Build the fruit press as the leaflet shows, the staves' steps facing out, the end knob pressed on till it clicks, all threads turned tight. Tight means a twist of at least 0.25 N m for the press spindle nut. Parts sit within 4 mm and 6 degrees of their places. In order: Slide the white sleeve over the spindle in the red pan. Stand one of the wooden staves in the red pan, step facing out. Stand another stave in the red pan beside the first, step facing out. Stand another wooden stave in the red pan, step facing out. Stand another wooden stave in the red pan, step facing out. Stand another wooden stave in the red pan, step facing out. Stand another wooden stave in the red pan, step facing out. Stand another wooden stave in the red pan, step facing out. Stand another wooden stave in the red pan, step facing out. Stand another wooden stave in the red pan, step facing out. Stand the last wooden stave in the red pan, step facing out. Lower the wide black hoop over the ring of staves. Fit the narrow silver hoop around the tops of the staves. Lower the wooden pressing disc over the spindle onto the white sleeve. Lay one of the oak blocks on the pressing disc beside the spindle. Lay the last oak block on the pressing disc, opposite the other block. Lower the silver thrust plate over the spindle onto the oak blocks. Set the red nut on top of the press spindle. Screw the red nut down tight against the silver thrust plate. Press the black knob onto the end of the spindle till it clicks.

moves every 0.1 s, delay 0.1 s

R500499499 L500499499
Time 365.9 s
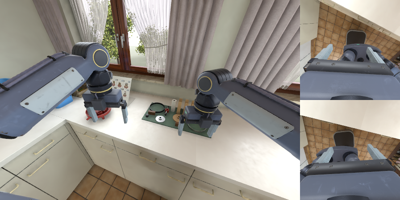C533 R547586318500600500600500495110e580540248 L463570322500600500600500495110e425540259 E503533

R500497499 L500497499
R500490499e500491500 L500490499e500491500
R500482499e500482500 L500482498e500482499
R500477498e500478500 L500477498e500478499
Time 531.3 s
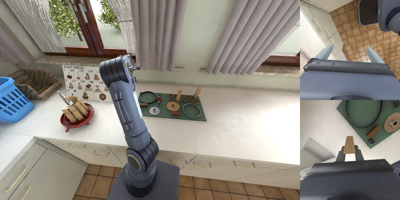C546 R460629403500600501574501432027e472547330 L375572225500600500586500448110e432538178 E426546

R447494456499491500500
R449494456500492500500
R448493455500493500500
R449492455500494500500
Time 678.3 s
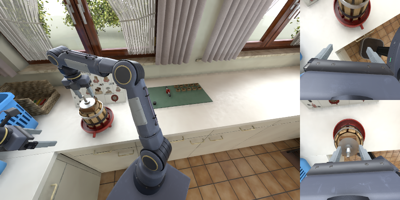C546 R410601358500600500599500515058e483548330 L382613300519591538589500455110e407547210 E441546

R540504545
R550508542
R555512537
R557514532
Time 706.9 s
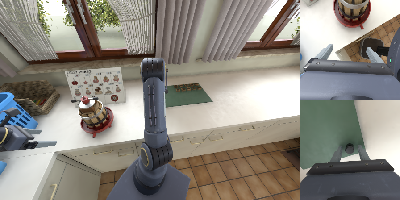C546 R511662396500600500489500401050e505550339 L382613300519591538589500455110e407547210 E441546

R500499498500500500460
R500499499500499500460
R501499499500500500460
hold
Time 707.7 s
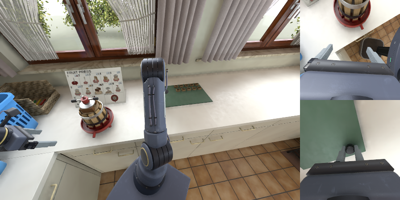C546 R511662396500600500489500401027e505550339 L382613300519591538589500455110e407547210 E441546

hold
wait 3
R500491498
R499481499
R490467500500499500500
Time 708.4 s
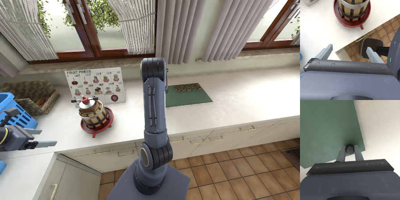C546 R511660396500600500489500401026e505549338 L382613300519591538589500455110e407547210 E441546

R477459501
R463456501500498500500
R451459498500497500500
R444462494500496500500
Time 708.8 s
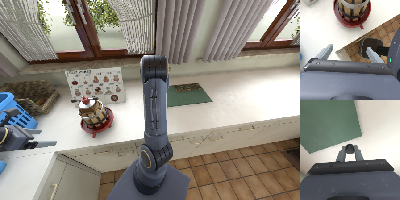C546 R502646397500600500490500400026e505544331 L382613300519591538589500455110e407547210 E441546

R442465490500496500500
R443468486500496500500
R444469482500496500500
R444468477499496500500
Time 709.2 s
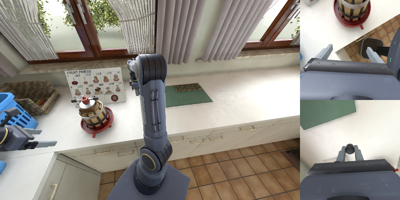C546 R474629392500600501497501400026e502541325 L382613300519591538589500455110e407547210 E441546

R445468475499496500500
R447469473500496501500
R449469471500496500500
R449468469500496500500
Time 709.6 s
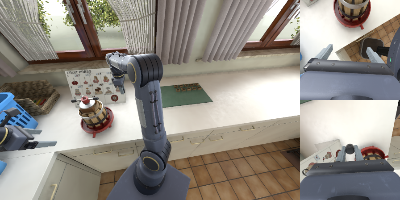C546 R451615382500600500503500400026e497539321 L382613300519591538589500455110e407547210 E441546

R449467468500496500500
R452467466500496501500
R453467465500496501500
R453466464500496500500
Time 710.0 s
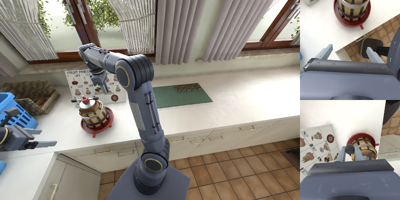C546 R429601368500600500509501400026e490539318 L382613300519591538589500455110e407547210 E441546

R456468464500497500500
R461472467499497500500
R469478473499497500500
R481490483500498500500
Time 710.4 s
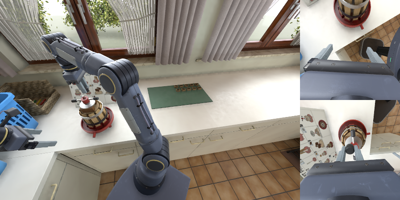C546 R411589355500600500513500401026e479541314 L382613300519591538590500455110e407547210 E441546

R491500491
R499505497
R501506499
hold
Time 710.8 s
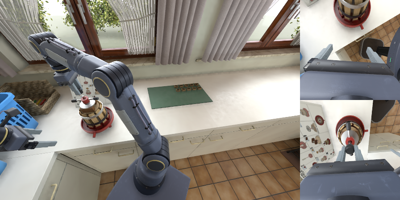C546 R407589351500600500515500401026e475543313 L382613300519591538589500455110e407547210 E441546

hold
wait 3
R502500499
hold
R502499499
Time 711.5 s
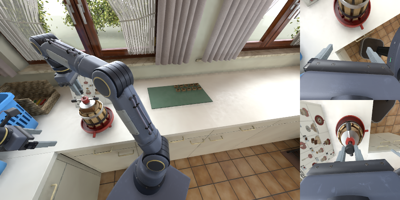C546 R407590351500600500515500401026e475543313 L382613300519591538589500455110e407547210 E441546

hold
hold
R502505499
R502511499
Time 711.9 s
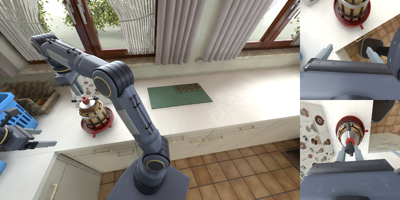C546 R408590351500600500515500401026e475542313 L382613300519591538589500455110e407547210 E441546

R502512499
R501510499
R501510499
R501509499
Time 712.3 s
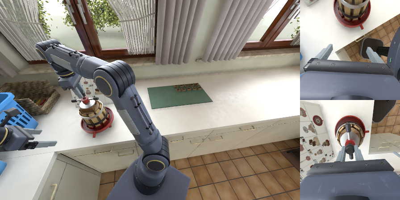C546 R408595351500600500515500401026e476542313 L382613300519591538589500455110e407547210 E441546

hold
R502502500
hold
hold
R502502499
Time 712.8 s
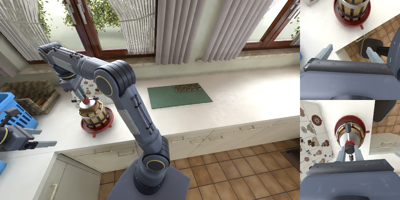C546 R408597351500600500515500401026e477542313 L382613300519591538589500455110e407547210 E441546

R502505499
R502506500e500502504
R502508500
R502511500
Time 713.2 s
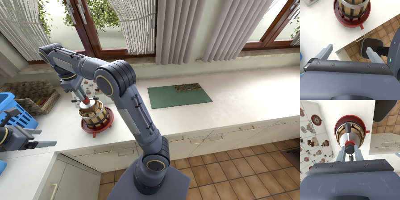C546 R408598351500600500515501401026e477542313 L382613301519591538589500455110e407547210 E441546

R502513500
hold
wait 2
R502509500
R502505500
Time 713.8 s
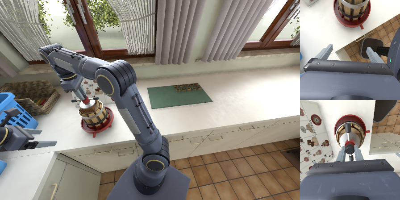C546 R407598352499600500515501401026e477542314 L382613301519591538589500455110e407547210 E441546

R502501500
R502498499
R502497499
hold
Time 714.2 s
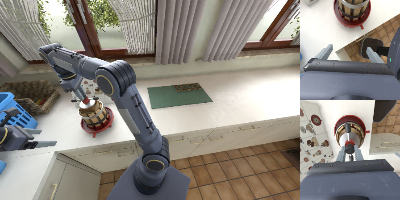C546 R408598351500600500515500401026e477542314 L382613301519591538590500455110e407547210 E441546

hold
R502497499500500500519
hold
hold
hold
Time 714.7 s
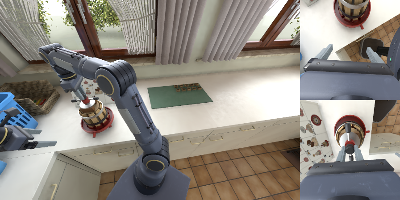C546 R408598351500600500515500401027e477542313 L382613300519591538589500455110e408547210 E441546

hold
hold
hold
hold
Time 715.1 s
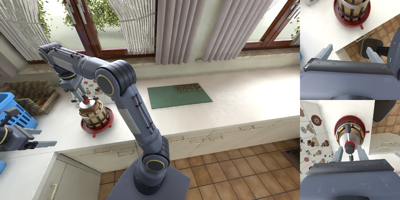C546 R408597351500600500515500401045e477542314 L382613300519591538589500455110e407547210 E441546

R501492499
R502484500
R503482500
R508486502
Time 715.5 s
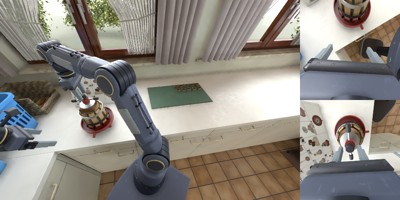C546 R408594351500600500515500401045e477542313 L382613300519591538589500455110e407547210 E441546

R520489507
R534490513
R548490519
R557489523
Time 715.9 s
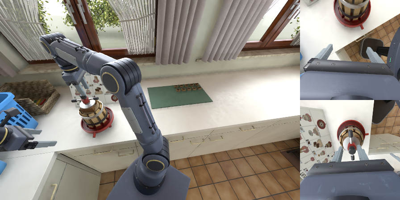C546 R416589355500600500515500401045e483540314 L382613300519591538589500455110e408547210 E441546

R560488522
R553489516
R540492510
R525495505
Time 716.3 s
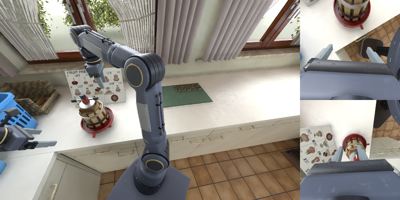C546 R439585363500600500515500401045e499536314 L382613300519591538589500455110e407547210 E441546

R512498502
hold
hold
hold
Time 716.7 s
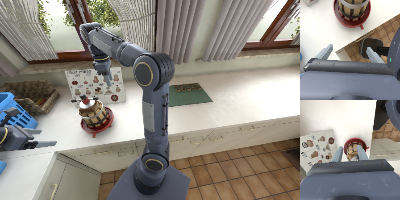C546 R446584365500600500515500401045e504536314 L382613301519591538589500455110e407547210 E441546

R501499498
hold
hold
hold
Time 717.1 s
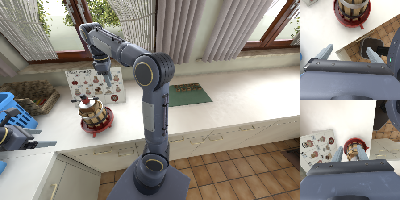C546 R446584365500600500515500401045e504536314 L382613300519591538589500455110e407547210 E441546

hold
hold
hold
hold
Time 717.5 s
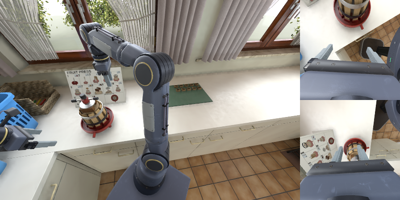C546 R446584365500600500515500401045e504536314 L382613300519591538589500455110e407547210 E441546

done
